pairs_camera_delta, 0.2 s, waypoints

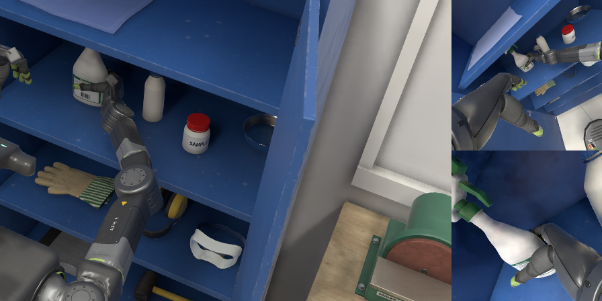R -383 -206 1852, -82 -33 47, 58 -46 68, 96, tips 15 -12 123, 21 106 124, 4 106 125, -13 107 122, -28 104 102. L -478 -132 1430, -14 75 64, -38 56 -74, 96, tips 15 12 123, 21 -106 124, 4 -106 125, -13 -107 122, -28 -104 102. Camera 1174, 15 -75 -64

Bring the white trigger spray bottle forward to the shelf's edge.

R: position x=-6 y=-7 z=+2 rotation rx=+0.5 ry=-0.6 rz=-0.8 thumb thumb_x=+0 thumb_y=+0 thumb_z=+0 index index_x=+0 index_y=+0 index_z=+0 | L: position x=+1 y=+0 z=+0 rotation rx=+0.1 ry=+0.0 rz=+0.0
